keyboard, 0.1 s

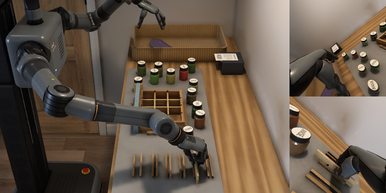R 170 989 1082, 11 99 0, 99 -11 5, 0, tips 16 38 124, 24 55 126, 6 54 124, -13 41 64. L 16 779 1832, 0 100 0, -100 0 5, 96, tips 17 13 122, 29 -106 123, 6 -107 125, -18 -107 121. Camera 1034, -1 55 84, 100 2 0

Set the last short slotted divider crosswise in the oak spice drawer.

R> r9 ring 0 0 -2
